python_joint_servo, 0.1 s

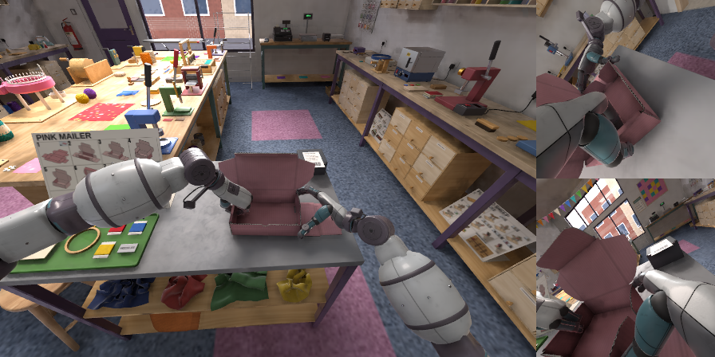R joints 25 32 -12 113 70 -43 37, 640 -100 49, 3 91 -41, 100 -3 1, 119, tips 22 -37 137, 30 152 138, 6 153 138. L joints 80 48 -70 110 74 -62 -42, 655 116 32, 27 16 -95, 3 98 17, 0, tips 23 -44 153, 25 -68 151, 8 -56 74. Torso joints 484. Base. Head 0 42. Camera 193 -1 605, 75 0 -67, 0 -100 0
right.servo_j([0.439, 0.550, -0.218, 1.968, 1.216, -0.747, 0.638])
right.gripper.move(0.119)
right.move_thumb(0.022, -0.037, 0.137)
right.move_index(0.030, 0.152, 0.138)
right.move_middle(0.006, 0.153, 0.138)
left.servo_j([1.393, 0.843, -1.222, 1.914, 1.289, -1.083, -0.737])
left.gripper.move(0.000)
left.move_thumb(0.023, -0.044, 0.153)
left.move_index(0.025, -0.068, 0.151)
left.move_middle(0.008, -0.056, 0.074)
torso.move(0.484)
base.move(0.000, 0.000, 0.000)
head.move(0.000, 0.733)

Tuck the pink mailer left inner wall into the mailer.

right.servo_j([0.449, 0.548, -0.219, 1.966, 1.212, -0.751, 0.644])
right.move_thumb(0.021, -0.038, 0.137)
right.move_index(0.030, 0.150, 0.138)
left.servo_j([1.370, 0.842, -1.233, 1.890, 1.286, -1.059, -0.764])
left.move_thumb(0.025, -0.075, 0.140)
left.move_index(0.028, -0.049, 0.144)
left.move_middle(0.009, -0.056, 0.079)
torso.move(0.482)
